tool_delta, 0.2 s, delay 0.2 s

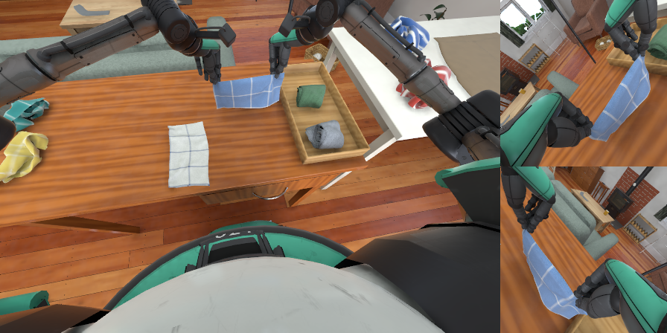R 85 348 488, -7 100 -4, -56 0 83, 0, tips 13 38 125, 24 46 124, 3 49 126, -12 47 121, -28 49 109. L -99 347 451, 1 100 -1, -24 0 -97, 0, tips 15 -45 124, 23 -53 126, 4 -47 125, -12 -47 122, -28 -49 109. Base. Head -10 58. Camera 1273, 2 91 42, 100 -2 0

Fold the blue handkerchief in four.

R522479507500498499500t504523491i496490495m501493497r500500500 L500531506500500501500t502481492i497516494m501506497l500500500
